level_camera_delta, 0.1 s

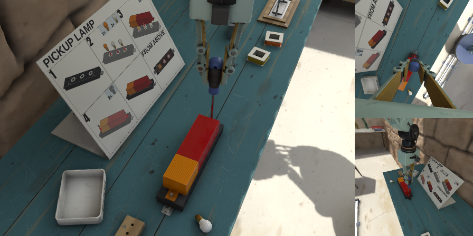R 88 591 671, 0 100 0, 99 -1 -13, 30. Camera 801, 0 75 67, 100 0 0

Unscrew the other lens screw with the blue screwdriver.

R500505500500507501470
